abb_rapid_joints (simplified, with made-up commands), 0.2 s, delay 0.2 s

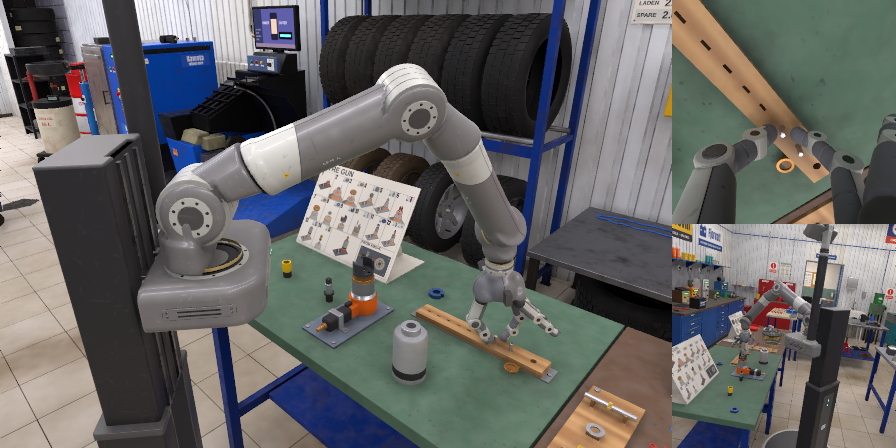R joints 3 61 20 87 -44 39 27, 678 114 46, 9 0 -100, 100 -4 9, 15, tips 0 -21 176, 30 121 161, 0 18 178, -30 124 158. Torso joints 919. Base. Camera 229 -784 752, 8 91 -40, 100 -9 -2
MoveAbsJ [3.2,60.6,20.1,87.2,-44.4,38.8,27.2], v10, fine, tool0;
g_MoveTo 15.4;
Set_thumb [0.0,-20.6,175.8];
Set_index [30.3,120.7,160.6];
Set_middle [0.0,18.1,177.8];
Set_ring [-30.3,123.6,158.0];
Set_torso [919.5];
Set_base [0.0,0.0,0.0];

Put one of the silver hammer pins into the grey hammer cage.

MoveAbsJ [3.2,60.8,20.1,87.1,-44.4,38.7,27.3], v10, fine, tool0;
g_MoveTo 7.6;
Set_thumb [0.0,-15.9,175.8];
Set_index [30.3,124.0,157.6];
Set_middle [0.0,14.1,177.8];
Set_ring [-30.3,125.3,157.3];
Set_base [0.3,0.0,0.0];
